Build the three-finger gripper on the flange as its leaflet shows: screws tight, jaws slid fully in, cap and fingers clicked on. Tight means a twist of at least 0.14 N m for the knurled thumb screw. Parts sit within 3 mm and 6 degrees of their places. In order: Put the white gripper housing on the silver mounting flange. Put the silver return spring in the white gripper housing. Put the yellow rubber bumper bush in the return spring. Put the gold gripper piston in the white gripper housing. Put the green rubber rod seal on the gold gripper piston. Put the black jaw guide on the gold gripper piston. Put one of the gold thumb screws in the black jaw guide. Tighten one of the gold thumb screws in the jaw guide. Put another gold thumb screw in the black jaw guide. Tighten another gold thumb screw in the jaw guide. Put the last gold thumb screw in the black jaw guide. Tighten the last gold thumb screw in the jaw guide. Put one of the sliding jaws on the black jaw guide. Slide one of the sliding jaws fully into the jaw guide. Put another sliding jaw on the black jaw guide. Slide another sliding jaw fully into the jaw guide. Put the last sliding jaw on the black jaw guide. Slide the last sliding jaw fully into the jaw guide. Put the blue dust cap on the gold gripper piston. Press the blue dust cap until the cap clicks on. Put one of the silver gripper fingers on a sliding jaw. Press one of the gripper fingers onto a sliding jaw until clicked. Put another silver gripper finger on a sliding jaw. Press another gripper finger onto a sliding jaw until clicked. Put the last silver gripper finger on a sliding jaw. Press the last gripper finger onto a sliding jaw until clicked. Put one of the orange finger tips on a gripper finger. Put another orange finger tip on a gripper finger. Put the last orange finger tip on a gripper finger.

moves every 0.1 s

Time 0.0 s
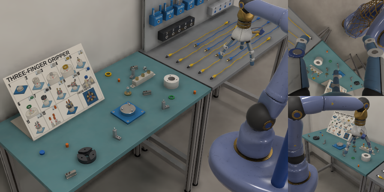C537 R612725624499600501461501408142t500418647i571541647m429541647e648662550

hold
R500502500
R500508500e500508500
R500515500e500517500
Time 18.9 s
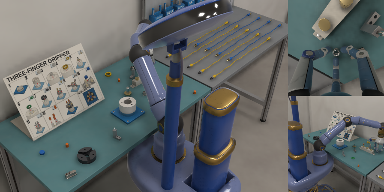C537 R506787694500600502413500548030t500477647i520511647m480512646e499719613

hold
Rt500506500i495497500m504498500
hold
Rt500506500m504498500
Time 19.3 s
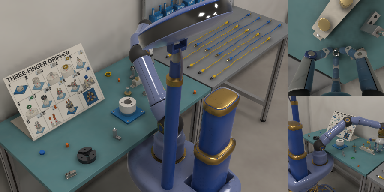C537 R506787694500600502413500548022t500482647i516509647m483510647e498719613

Rt500506500i495497500m504497500
Rt500506500i495497500m504497500
Rt500501500i497499500m500499500
Rt500504497i495497497m505497497
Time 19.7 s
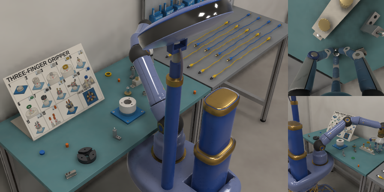C537 R506787694500600502413500548017t500485648i514508648m484509647e499719613

Rt500505497i494496496m507496496
Rt500504498i496498497m505498497
hold
Rm504498498
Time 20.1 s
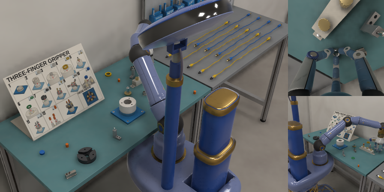C537 R506787694500600502413500548016t500485647i514508647m485509646e499719613

hold
hold
R500496500
R500491498
R498484491500501500500
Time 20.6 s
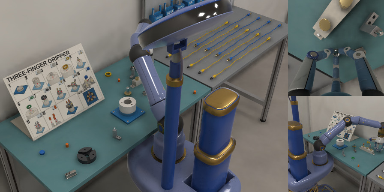C537 R506785694500600501413500548016t500485647i514508646m485509646e499718612

R495478481500502500500
R492476465500503500500i495498498
R490476453499503500500m505497498e490466455
R488478446499504500500t500504498i494497497e493466449
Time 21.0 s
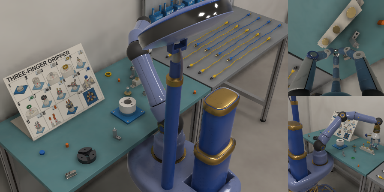C537 R503776680500600502414499552016t500485647i514508646m485509646e496706598

R487481444499504500500e500467446
R487483443499504500500e508469446
R487485443499505500500e516472447
R487486442499505499500e526474448
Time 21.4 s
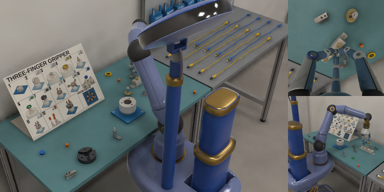C537 R497769656499600503418498557016t500486646i514508646m485509646e500692574

R487487442498504499500
R489490446498504500500
R490493451498504500500
R490495452498503499500e588495505
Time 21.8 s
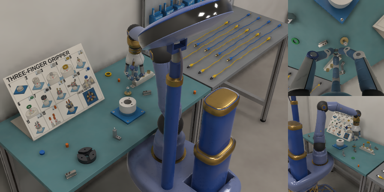C537 R492764633499600502421498562016t500486646i513508646m485509646e526683560

R489495447498504499500
R488494444499505500500
R487498442499504500500
R489503450499503500500
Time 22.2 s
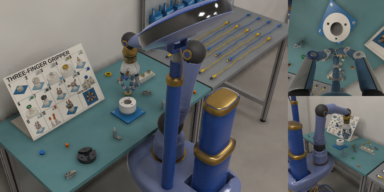C537 R487763609499600502425498566016t500486646i513508646m485509646e552685561

R492509464498503500500
R495511479
R498508491i494498498m506496498
R500504498
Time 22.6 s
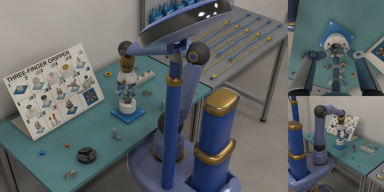C537 R485767598500600501427499568016t500486646i513508646m485509646e555686560

R500502500
hold
hold
hold
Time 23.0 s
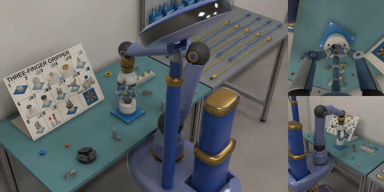C537 R485767598499600500427499568016t500486646i513508647m485509647e554686561

R499504500501500500500
R499508499m507497496
R499508499
R500505500
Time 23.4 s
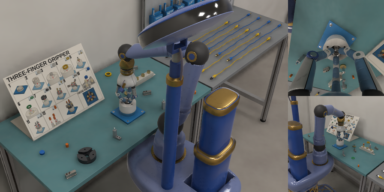C537 R484770598499600501427499568016t500486646i513508647m485509646e554686560

R500502500
hold
hold
Rt500502500i497499499m503498499
Rt500499500i499500500m500500501
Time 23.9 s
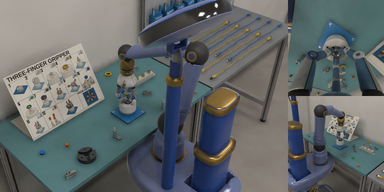C537 R484770598499600501427499568016t500485647i514508647m485509646e553686560

Ri501500500m499501500
Rt500498500i502501500m499501500
Rt500498500m498501499
Rt500497500i502502500
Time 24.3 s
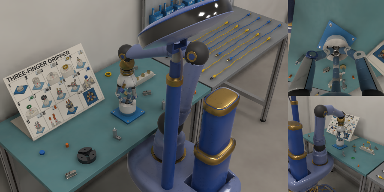C537 R484770598499600501427499568020t500483647i515509647m483510647e553686560

Rt500496500i503502500m498501500
Rm499500500
hold
Ri501500500
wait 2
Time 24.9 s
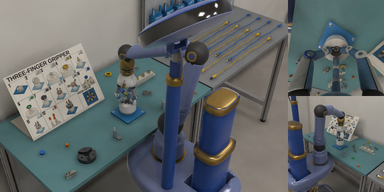C537 R484770598499600501427499568026t500479647i518511647m482511646e553686560

R500494500
R500489500e505502503
R500492500
hold
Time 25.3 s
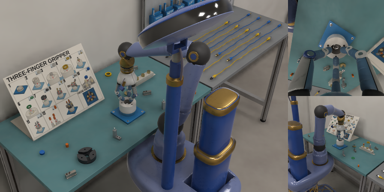C537 R484768598499600501427499568026t500479647i518511647m482511646e555686561

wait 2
Rt500499500
Rt500491503i507504502m492504503
Rt500471506i524514505m475514506
Rt500456503i541524502m458524503
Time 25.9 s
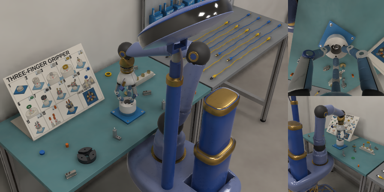C537 R484768598499600501427499568045t500469650i526515649m474515650e555686561

R500499500t500453498i544525498m457525498
Rt500466494i532518494m469518494
Ri517510495
Rt500492497
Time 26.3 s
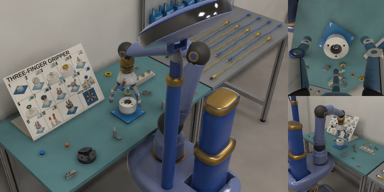C537 R484767598499600501427499568142t500421647i568540647m432539648e555686561

hold
Rt500499500
R500499500
R500498500
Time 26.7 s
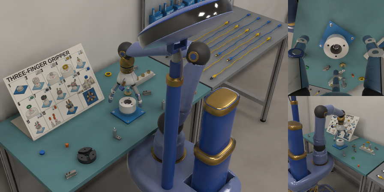C537 R484767598499600501427499568142t500418647i571541647m429540646e555686561

R499496502t500506500i496497500m505497500
R498494505t500512500i491494500m510495500
R497494509t500512500i490494500m511494500
R495496514t500509500i490495500m510494500
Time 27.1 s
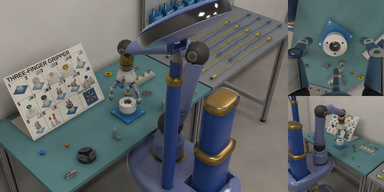C537 R484765600499600501427499568127t500429647i563536647m439536647e553686561

R493498519t500506500i490495500m510494500
R492500523t500505500i490494500m510494500
R491501526t500505500i490494500m510494500
R490501528t500506500i490494500m510494500
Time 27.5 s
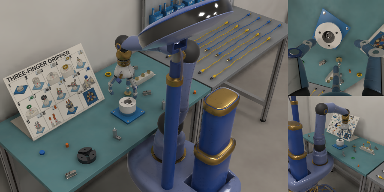C537 R480765610500600500427499568104t500436647i551529647m450529647e542684561

R489502529t500508500i490494500m510494500
R490503529t500508500i490494500m510494498
R490504528501499500500t500509500i490494496m510494494
R490504528t500509499i490494491m510494490
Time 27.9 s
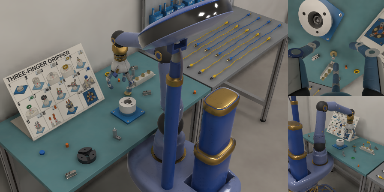C537 R476766622500600500426500568079t500446647i539522646m463521645e523683559

R490505529t500509500i490494488m511494488
R490505529t500510497i494496492m504498494
R490505528t500511492i496498494m504498495
R490505528t500512488i497499497e467513513
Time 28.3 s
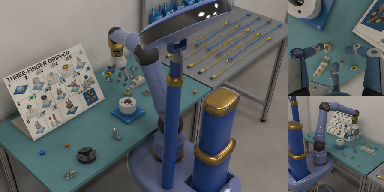C537 R471768635500600501426500567055t500459644i529516635m472516634e504688562

R490506528501499501500t500510491i499500499m501500499e471514515
R490506528t500505500i495497497m504498498
R490506528t500499501i500499500m500501500
R490506527t500501497m499500500
